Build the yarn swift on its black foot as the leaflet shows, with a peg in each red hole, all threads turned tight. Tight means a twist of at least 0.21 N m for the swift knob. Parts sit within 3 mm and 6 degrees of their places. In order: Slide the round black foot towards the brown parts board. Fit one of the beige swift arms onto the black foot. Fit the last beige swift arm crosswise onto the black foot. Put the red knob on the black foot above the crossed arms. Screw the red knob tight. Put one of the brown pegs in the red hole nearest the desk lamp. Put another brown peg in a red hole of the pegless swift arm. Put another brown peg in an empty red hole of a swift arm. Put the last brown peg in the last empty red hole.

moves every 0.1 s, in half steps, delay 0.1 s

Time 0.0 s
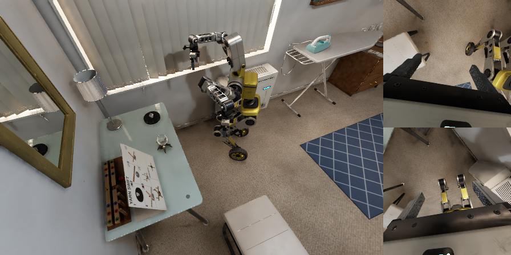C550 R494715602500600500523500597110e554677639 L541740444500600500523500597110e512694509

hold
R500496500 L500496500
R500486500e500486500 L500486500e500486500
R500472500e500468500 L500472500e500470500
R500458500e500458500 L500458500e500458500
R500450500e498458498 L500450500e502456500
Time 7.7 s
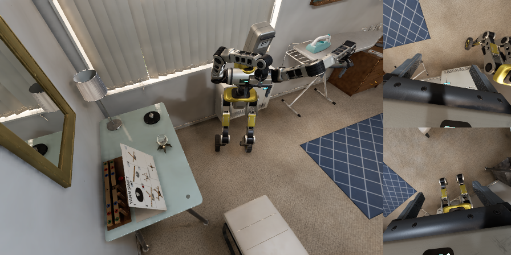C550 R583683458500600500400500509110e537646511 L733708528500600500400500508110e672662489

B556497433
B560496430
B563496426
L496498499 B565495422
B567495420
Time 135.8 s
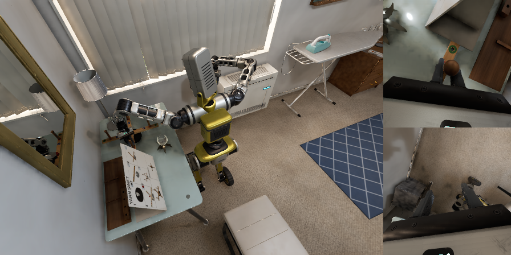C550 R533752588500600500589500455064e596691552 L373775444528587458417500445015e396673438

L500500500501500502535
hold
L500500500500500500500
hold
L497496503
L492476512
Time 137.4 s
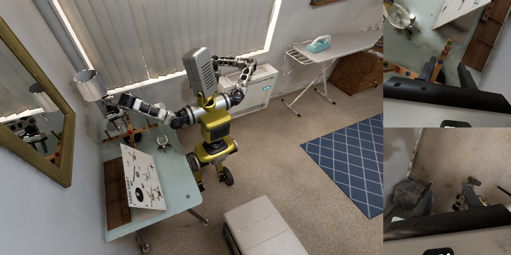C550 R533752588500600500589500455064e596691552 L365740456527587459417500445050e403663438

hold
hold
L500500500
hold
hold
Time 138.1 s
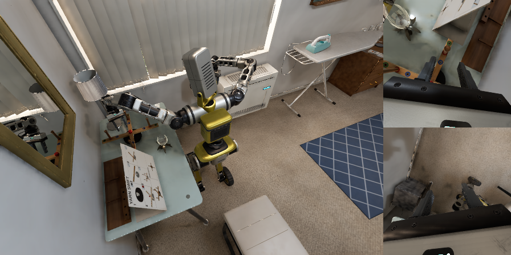C550 R533752588500600500589500455064e596691552 L365740456527587458417500445050e403664438

done
